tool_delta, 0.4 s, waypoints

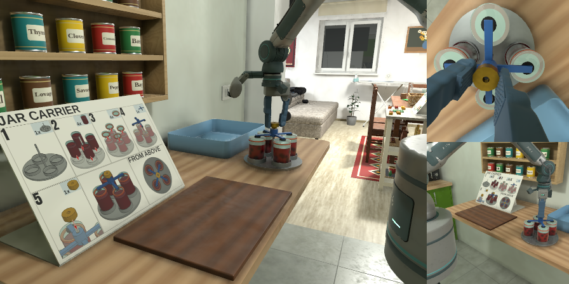R 201 219 1112, 0 100 -1, -100 0 -5, 31. Base. Camera 361, 0 25 97, 100 0 0

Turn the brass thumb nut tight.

R488493500500499605488 B500501500
